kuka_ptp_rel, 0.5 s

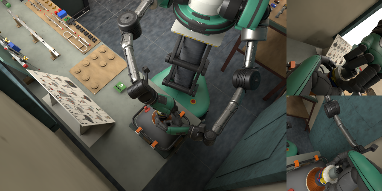R joints 92 12 -78 51 115 -85 -72, 556 13 265, -1 0 -100, -34 94 0, 46, tips 15 15 124, 24 76 125, 6 76 125, -10 40 66, -21 39 59. L joints 57 19 -40 51 120 -76 7, 560 18 236, -61 -79 -9, -79 59 18, 44, tips 16 -18 124, 25 -77 125, 7 -78 125, -10 -43 56, -22 -42 50. Torso joints 269. Base. Camera 932 95 1152, -40 -19 -90, -42 91 0

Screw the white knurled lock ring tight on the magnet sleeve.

R: PTP_REL {A1 6.42, A2 16.03, A3 -11.93, A4 33.45, A5 -22.59, A6 28.52, A7 68.54}
R: GRIP(28.0)
R: SET_thumb({thumb_x 1.2, thumb_y 12.4, thumb_z -3.1})
R: SET_index({index_x -0.5, index_y -8.1, index_z -1.3})
R: SET_middle({middle_x -0.8, middle_y -7.1, middle_z -2.4})
R: SET_ring({ring_x 0.1, ring_y -0.1, ring_z -5.2})
R: SET_little({little_x 0.5, little_y 1.1, little_z -4.3})
L: PTP_REL {A1 0.00, A2 0.19, A3 0.07, A4 0.37, A5 0.04, A6 0.02, A7 0.22}
L: GRIP(29.6)
SET_torso({t1 -1.3})
